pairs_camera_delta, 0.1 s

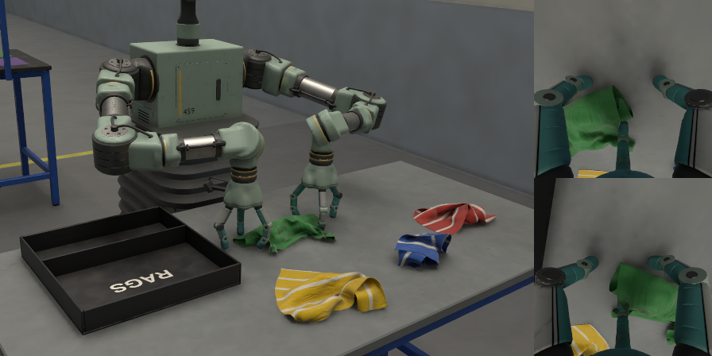R -58 143 1479, -4 94 34, 81 -17 56, 77, tips 0 -46 147, 41 23 146, -41 23 146. L 128 101 1614, -4 94 34, 80 -17 57, 93, tips 0 54 147, 47 -27 147, -47 -27 146. Base. Camera 655, 4 -94 -34

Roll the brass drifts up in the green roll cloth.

R: position x=+5 y=-1 z=+3 rotation rx=+0.0 ry=+0.0 rz=+0.2 grip=+2 thumb thumb_x=+0 thumb_y=+1 thumb_z=+0 index index_x=+1 index_y=+2 index_z=+1 middle middle_x=-1 middle_y=+2 middle_z=+0 | L: position x=-3 y=+2 z=-2 rotation rx=+0.2 ry=+0.1 rz=+0.0 grip=+1 thumb thumb_x=+0 thumb_y=+0 thumb_z=+0 index index_x=+0 index_y=-1 index_z=+0 middle middle_x=+0 middle_y=-2 middle_z=+1 | base forward=+0 left=+0 turn_left=+0.0
